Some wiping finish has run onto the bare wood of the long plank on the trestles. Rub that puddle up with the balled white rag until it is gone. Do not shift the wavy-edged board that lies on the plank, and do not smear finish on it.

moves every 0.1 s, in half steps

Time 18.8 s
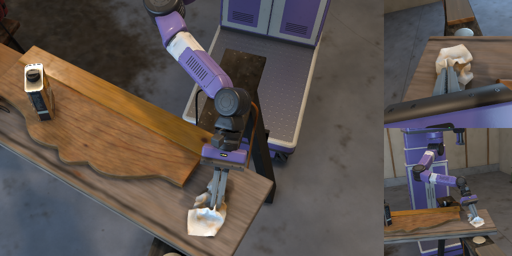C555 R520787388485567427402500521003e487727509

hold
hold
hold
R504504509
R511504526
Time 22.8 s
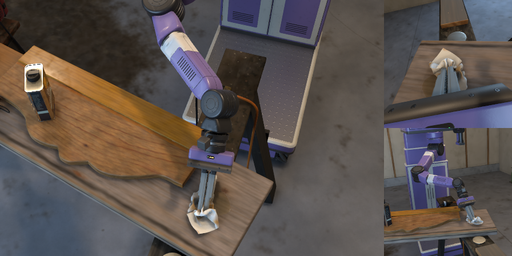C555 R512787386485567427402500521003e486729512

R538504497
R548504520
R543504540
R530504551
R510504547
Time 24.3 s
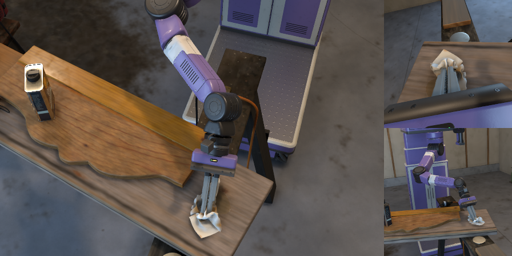C555 R513787384485567427402500521003e488731510

hold
R512504499
R529504497
R544504507
R549504527
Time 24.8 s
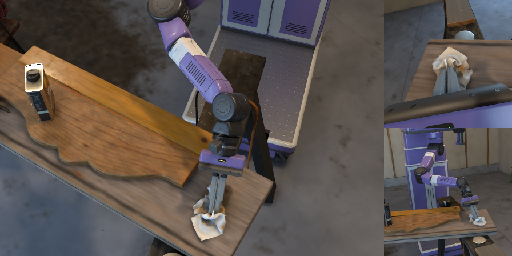C555 R519787385484567427402500521003e490732509

R539504542
R524504550
R505504547
R485504535
R467506512
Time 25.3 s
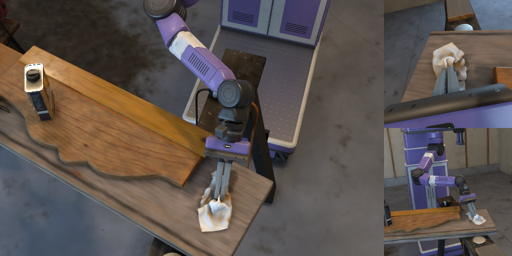C555 R521787394485567427402500520003e487736515

R459506488
R458506468
R470504453
R488504453
R510504462
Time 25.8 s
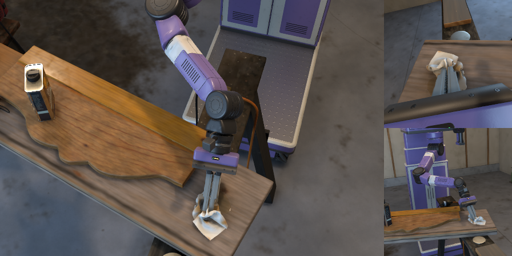C555 R515787385485567427402500521003e488733511

R530504481
R544502502
R545502525
R539504542
R520504548
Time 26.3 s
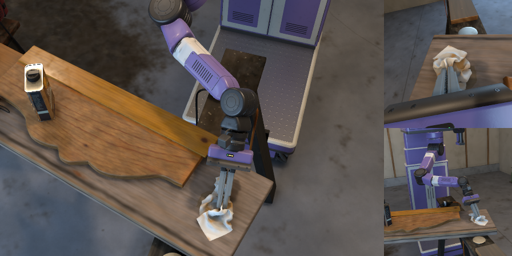C555 R524787389485567427402500521003e491735510

R500504545
R480504530
R466504510
R459506488
R459506466
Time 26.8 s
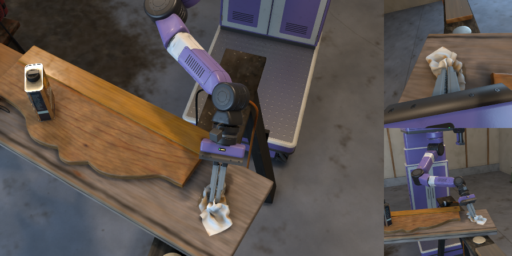C555 R518787391485567427402501520003e487736515

R473504455
R492504453
R514504464
R533504483
R544502507
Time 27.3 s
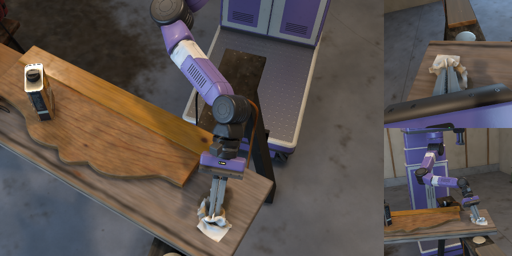C555 R519787382484567427402500521003e492734508

R545504527
R533504541
R518504549
R498504544
R479504528
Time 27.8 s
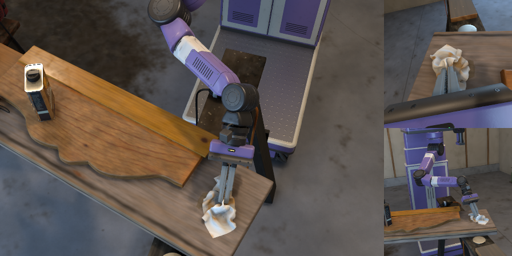C555 R524787392485566427402500520003e490738513

R466506505
R457506483
R461504467
R475504456
R498504456
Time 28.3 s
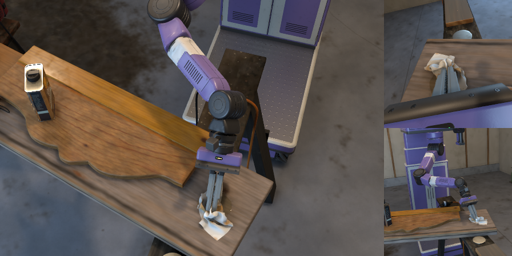C555 R516787385485567427402500521003e490736511

R519504467
R534504486
R543504508
R544504529
R532504543
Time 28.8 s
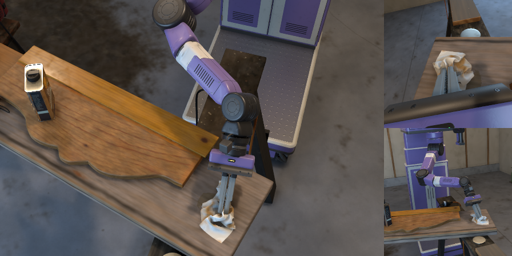C555 R525787385485567427402500521003e494737508

R512504547
R493504539
R477506524
R464506504
R464506495
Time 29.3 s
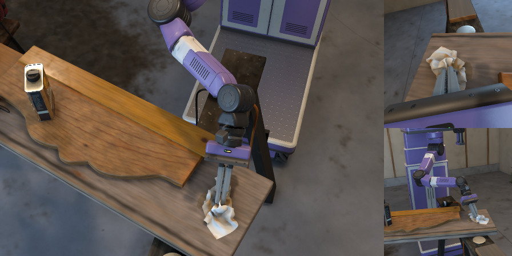C555 R521787390485567427402501520003e490739514

R477504497
hold
hold
hold
hold
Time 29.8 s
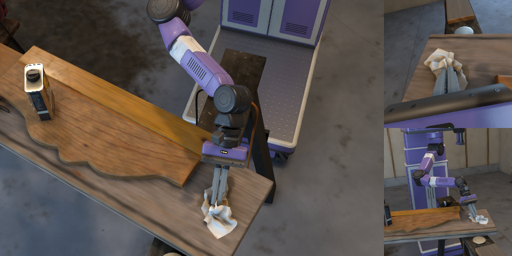C555 R520787390485567427402501520003e489738514

R490506488
R483504462
R491504451
R511504456
R529504474
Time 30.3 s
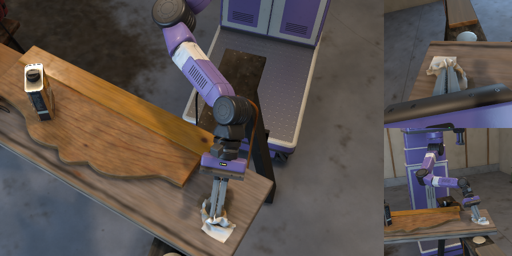C555 R520787381485567427402500521003e493736508

R545504496
R546502519
R541504539
R519504546
R499504542
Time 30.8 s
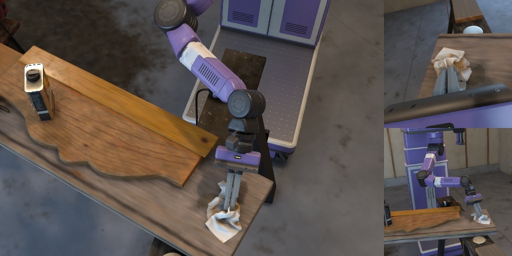C555 R528787387485566427402500520003e494739509

R480504526
R465504502
R461506480
R468506461
R487504455
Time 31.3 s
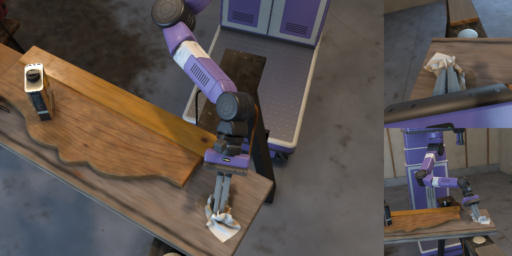C555 R521787384485567427402500520003e493738510

R508504457
R530504472
R545504496
R545504521
R537504541
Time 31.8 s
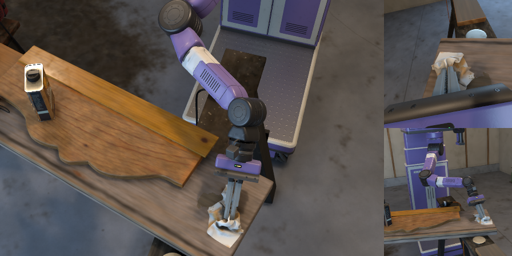C555 R529787381485567427402500521003e498738504

R518504548
R496504543
R477504528
R461506507
R457506483
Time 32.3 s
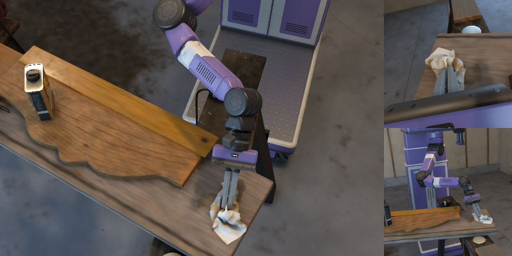C555 R525787387485567427402500520003e494741511

R463504463
R482504455
R506504458
R526504475
R541502498
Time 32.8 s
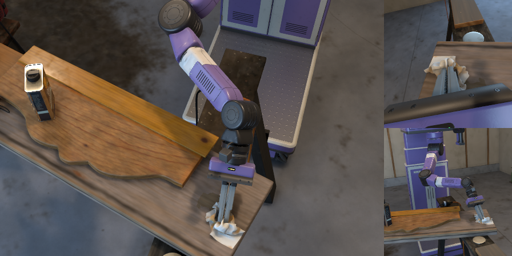C555 R525787378485567427402500521003e498738504

R545502521
R536504540
R517504547
R495504545
R476504530
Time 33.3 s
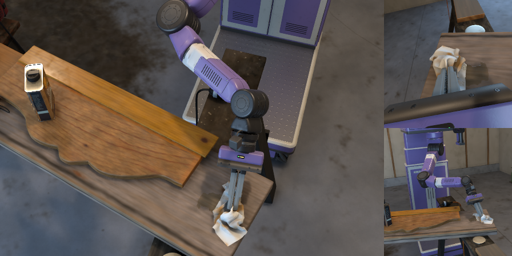C555 R530787387485566427402500520003e496742509

R461504507
R457506483
R463506463
R481504457
R505504460
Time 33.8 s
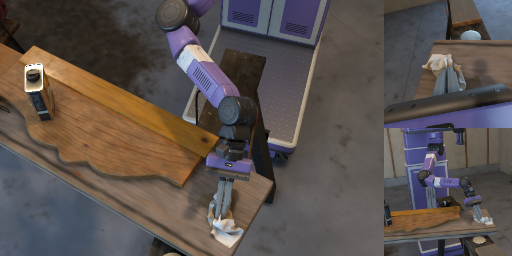C555 R522787380485567427402500521003e496739507

R524504474
R539504498
R543504522
R537504541
R534504557
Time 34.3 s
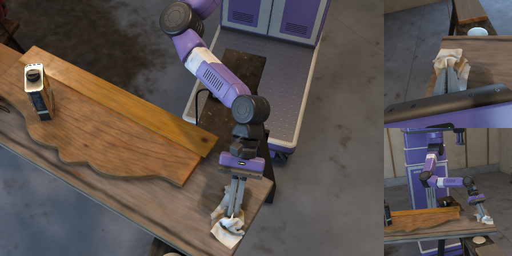C555 R531787383485567427402500521003e499741505

R535504572
R542504577
R546504577
R539504560
R520504531
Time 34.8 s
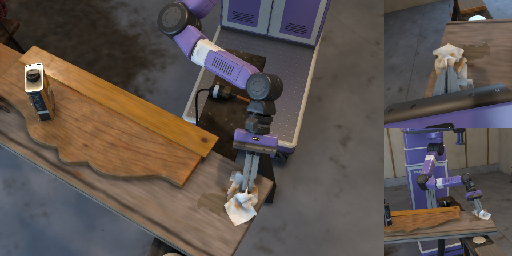C555 R541787400485566427402500521003e497749514

hold
hold
R497466501
R489428499e480456481
R475410492
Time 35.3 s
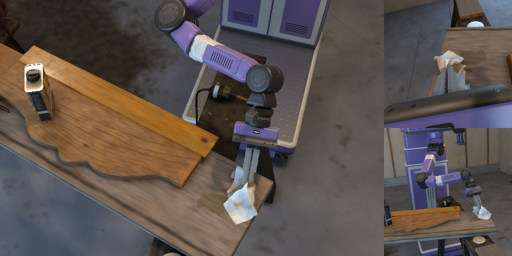C555 R539778400485567427402500521003e495745513

R462420483
R444438474
R432462470
R432502470
R439542474
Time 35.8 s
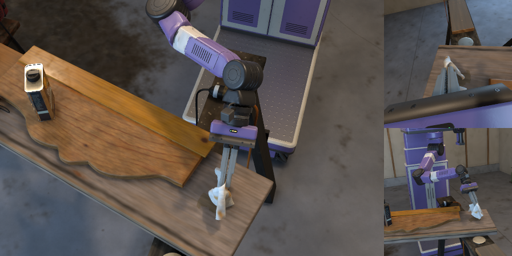C555 R525768393485567428402500521003e489736512

R460566482
R479574492
R492566498e511528510
R497552501
R499528502
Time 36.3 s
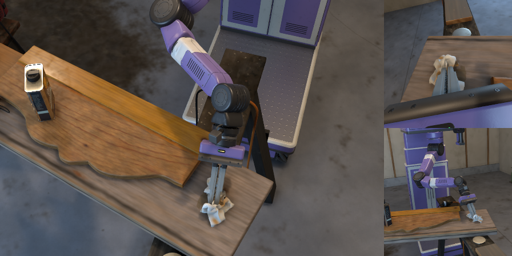C555 R518787390485567428402500521003e491743516

hold
R502500501
R502500501
R500500500
R497502487
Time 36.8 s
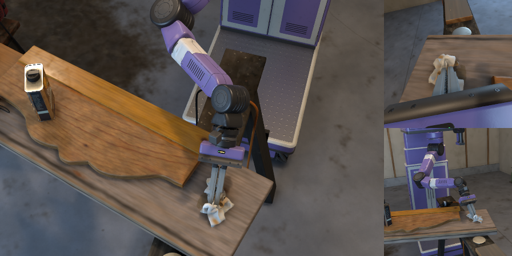C555 R518787390485567427402500520003e492744516

R497502476
R510502476
R527502482
R536502496
R534502513
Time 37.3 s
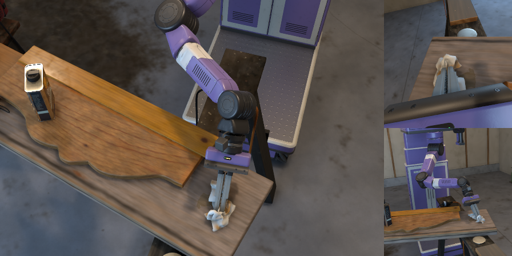C555 R523787386484567427402500521003e495743511

R522502527
R508502533
R489504530
R475504523
R467504508
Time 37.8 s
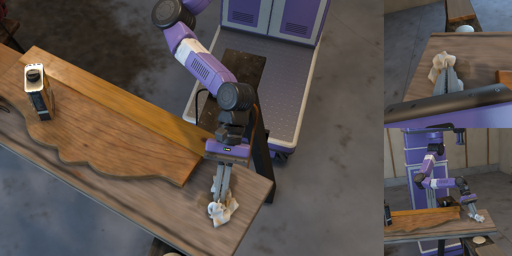C555 R521787392485566427402500520003e492746517

R469504491
R479504476
R496504469
R514502471
R529502479
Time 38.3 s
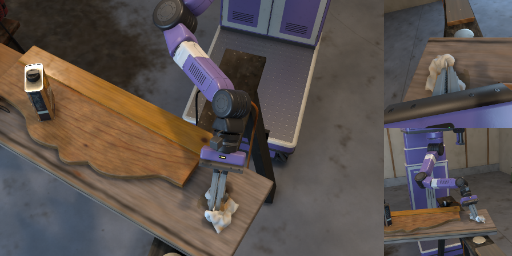C555 R519787386485567427402500521003e494743513

R536502496
R534502513
R522502527
R504504536
R485504533
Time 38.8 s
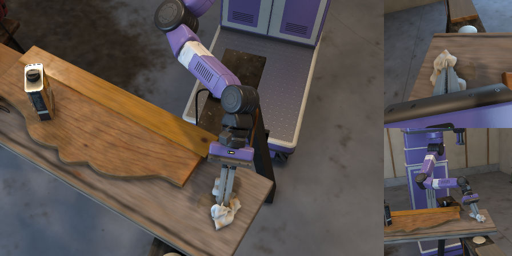C555 R524787390485566427402500520003e494746514

R471504526
R464504509
R466504492
R476504477
R490504470
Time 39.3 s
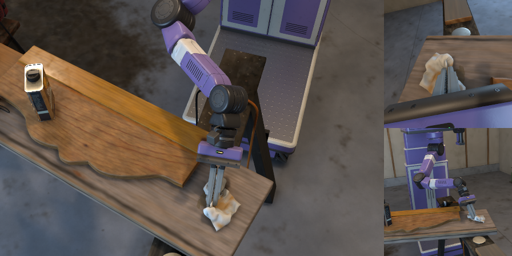C555 R517787389485567427402500520003e492745517

R512502472
R525502481
R533502497
R531502514
R521504529
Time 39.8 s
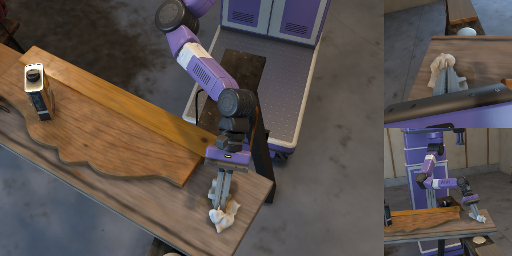C555 R523787388485567427402500521003e495745513

R506504537
R485504533
R469504525
R462504508
R465504494
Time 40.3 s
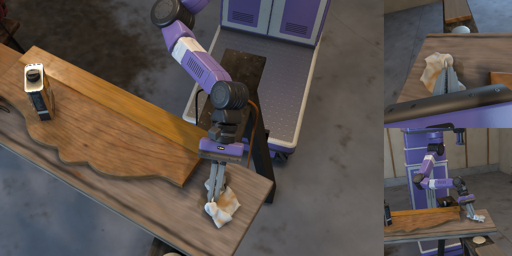C555 R517787393485566427402500520003e492747519

R475504478
R490504470
R509504473
R525502481
R532502498
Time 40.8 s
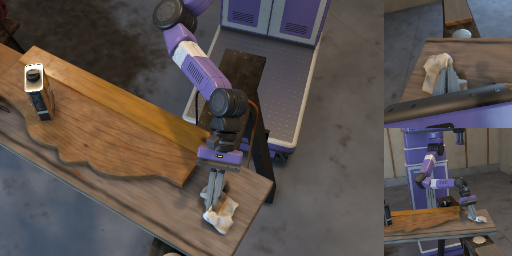C555 R518787387485567427402500521003e494745514

R531502514
R519504528
R502504537
R485504535503500499500
R469504525
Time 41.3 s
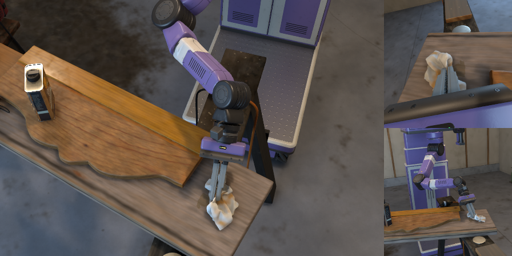C555 R519787394485567427402500520003e492748519

R462504508
R464504495
R474504494
hold
hold
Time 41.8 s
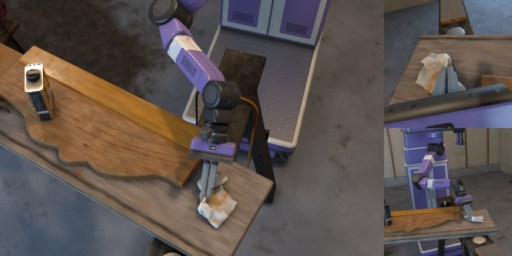C555 R513787393485567427402501520003e490747521

hold
hold
R488504501
R475504501
R471504492
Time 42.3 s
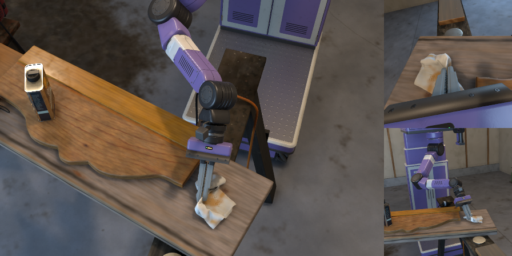C555 R510787393485567427402501520003e490746522

R479504476
R494502468
R513502471
R529502483
R538502501
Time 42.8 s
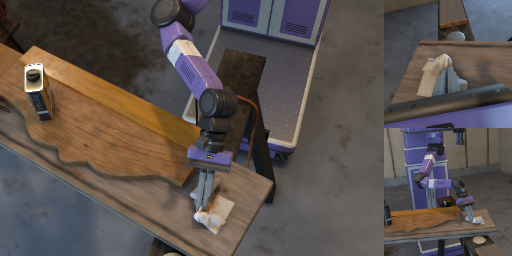C555 R511787387484567428402500521003e492744516

R533502519
R519504532
R502504537
R485504530
R472504515
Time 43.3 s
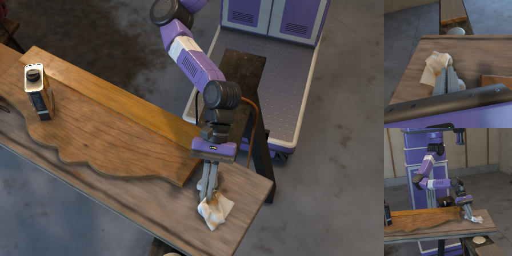C555 R513787394485567427402500520003e491748521

R466504496
R470504480
R482504469
R500504469
R519502476
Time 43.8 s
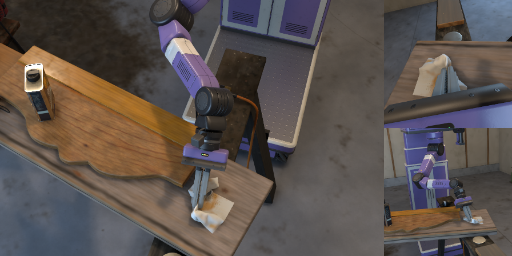C555 R508787388485567428402500521003e491745518

R531502491
R538502510
R531502527
R515504537
R498504535
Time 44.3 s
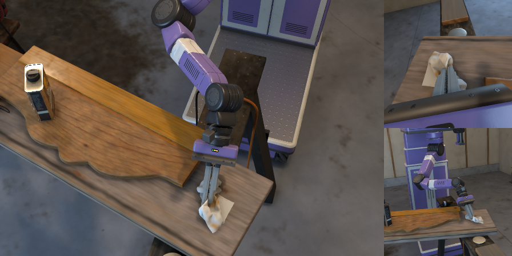C555 R514787392485567427402500521003e492748519

R480504526
R470504510
R468504493
R476504477
R489504468
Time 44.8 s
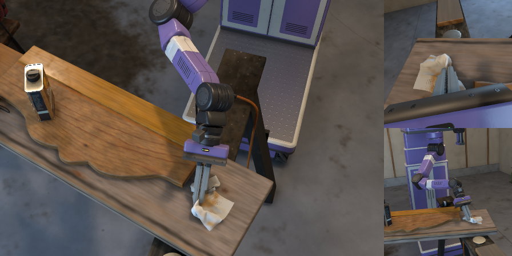C555 R509787392485567427402500520003e490747521

R508502471
R527502482
R535504498
R537504516
R527502531
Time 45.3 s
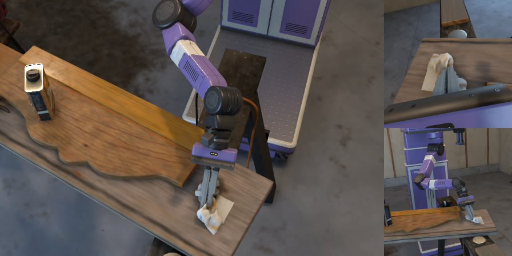C555 R514787390484567427402500521003e493747517

R511504539
R493504532
R477504520
R470504502
R470504485
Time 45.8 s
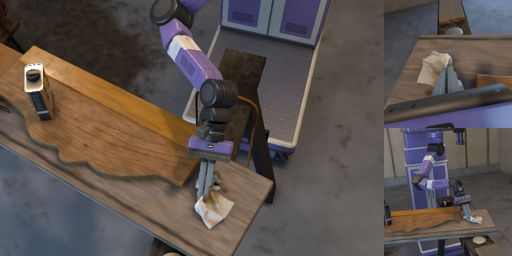C555 R511787394485567427402500520003e491749523

R481504472
R500504469
R517504475
R533502488
R554502500
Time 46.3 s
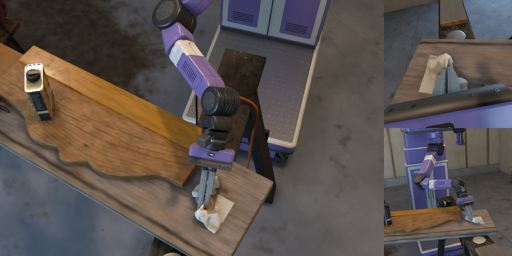C555 R513787388484567427402500521003e493747517

R580502511
R592502522
R593504534
R587504544
R583502553
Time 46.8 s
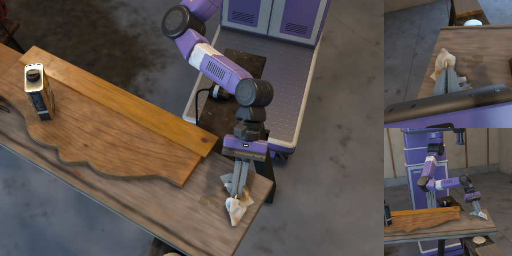C555 R533787395484567427402500521003e499753516

R562504545
R530504524
hold
hold
hold
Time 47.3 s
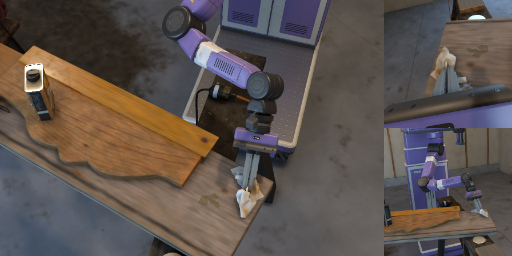C555 R541787400484567427402500521003e500754516

Re481470488
R488504501
R460504495
R434504489
R426504487
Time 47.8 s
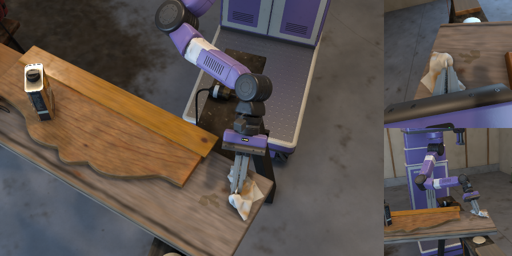C555 R532787399485567427402500520003e495749518

R425504489
R424502486
R430502492
R445502503
R462502501
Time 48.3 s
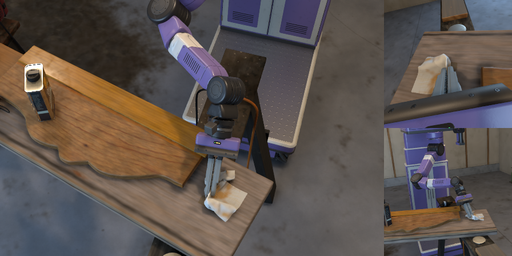C555 R515787397485567427402501520003e489746523

R480502487
R499502475
R521502468
R536502473
R539502484
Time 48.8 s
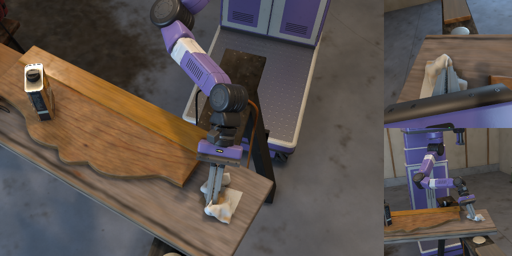C555 R518787391485567428402500521003e491745517

R527502500
R509504518
R486504529
R466504532
R457504523
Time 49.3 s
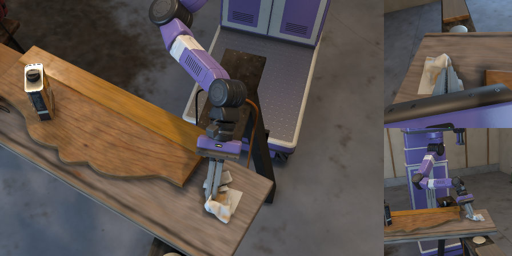C555 R516787395485567427402500520003e490747521

R460504509
R472504493
R494504477
R518504469
R536504469
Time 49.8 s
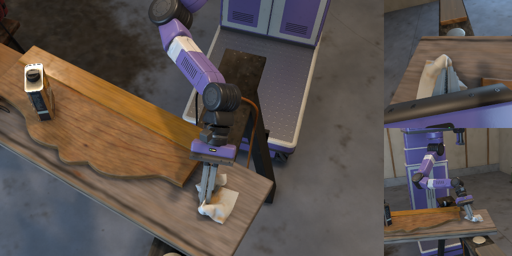C555 R514787391485567427402500521003e490745519

R540504478
R534502495
R514502512
R492504525
R471504530
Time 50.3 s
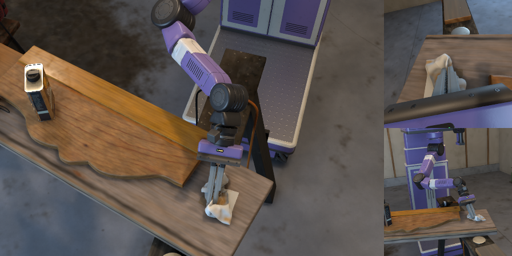C555 R517787392485567427402500520003e492746518

R458504526
R458504512
R471504496
R491504482
R513502471
